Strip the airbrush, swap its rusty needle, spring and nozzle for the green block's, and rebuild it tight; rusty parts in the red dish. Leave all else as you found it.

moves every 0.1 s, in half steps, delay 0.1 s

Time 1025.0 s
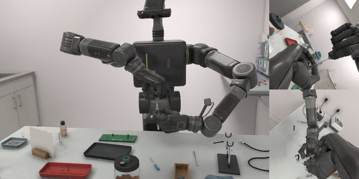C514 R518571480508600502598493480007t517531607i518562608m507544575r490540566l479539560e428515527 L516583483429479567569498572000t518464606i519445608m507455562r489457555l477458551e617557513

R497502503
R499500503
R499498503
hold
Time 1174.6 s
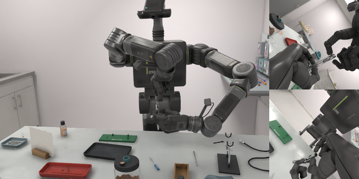C514 R519571481500600509486491599008t517531607i518564608m507544574r490540566l479539560e481515513 L516583483429479567569498572000t518464606i519445608m507455562r489457555l477458551e617556513

hold
R497498503
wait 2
R497496503499502498500t500501500i500498500
R497496503501504497500t500505500i500494500
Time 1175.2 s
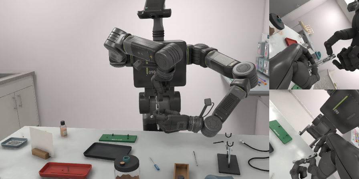C514 R519571482500600509486491599008t517531607i518564608m507544574r490540566l479539560e480515513 L516583483429479567569498572000t518464606i519445608m507455562r489457555l477458551e617556513

R496498502502506499500
R496498502500510500500i500494500e493510494
R499498503500522500500t500497500i501494500e479516492
R499498503501534502500t500499499i500498498
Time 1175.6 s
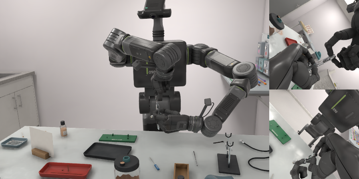C514 R519571482501600509490491599001t517535607i518558609m507544574r490540566l479539560e479515512 L516583483429479567569498572000t518464606i519445608m507455562r489457555l477458551e617556513

R498500501501550502500t501504497i501496496m500500498r500501498l500500498e449524494
R498498501501564502500t501509495i501494495m500500497r500500497e428532495
R496498500501572502500t501509496l501500497e416536498
R496498502501574502500t501509496i501492496m500500497r500500497l501501497e411530507
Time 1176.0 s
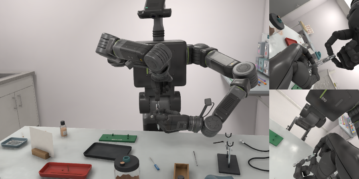C514 R519571481503600509523491597001t517534606i519556607m507544572r490540564l479539558e469520511 L516583483429478567569498572000t518464606i519445608m507455562r489457555l477458551e617556513

R496496502501574502500m500500497r500500497e414528509
R498496501501574502500m500500497l501500498e415532516
R498498501501574502500m500500497r500500497l500500498
R498498501501574502500
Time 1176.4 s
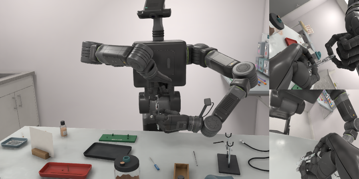C514 R519571481505600507569491572000t517535606i519556607m507544568r490540561l479540555e451526513 L516583483429479567569498572000t518464606i519445608m507455562r489457555l477458551e617556513

R498496501501574502500m500500497r500501497l500500498
R498498501501572502500
R498498501501572502500m500500497r500501498l500501498
R498498501501572502500e454464535
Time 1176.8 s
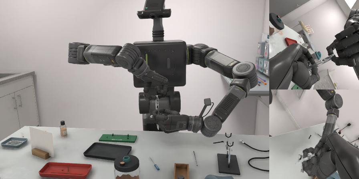C514 R519571480507600505596492527000t517535606i519556607m507544565r490541558l479540553e436525520 L516583483429479567569498572000t518464606i519445608m507455562r489457555l477458551e617556513

R499498503500572500500
R499498503501572502500m500501499r500501499l500501499e477438537
R499498503501574502500
R499498503501574502500e520400535
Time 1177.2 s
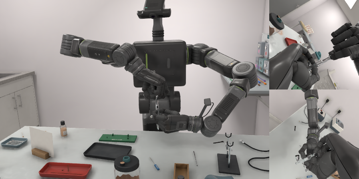C514 R518571480507600502597493476000t517535606i519556607m507544563r490541557l478541551e428515527 L516583483429479567569498572000t518464606i519445608m507455562r489457555l477458551e616556513

R501498502501568502500r499502499
R501498502501564502500e570384535
R499498503503560501500
R498498505503558501500e578418529
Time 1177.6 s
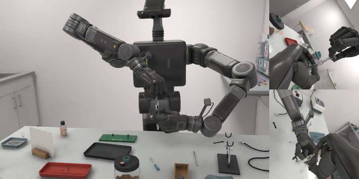C514 R518572480506600499574495433001t517535606i519556608m507545563r490543556l478542551e436494534 L516583483429479567569498572000t518464606i519445608m507455562r489457555l477458551e616556513

R498498505502558504500e551460510
R499498503501564502500e526496491
R498498501501572502500e515518474
R496498502501574502500e517526464
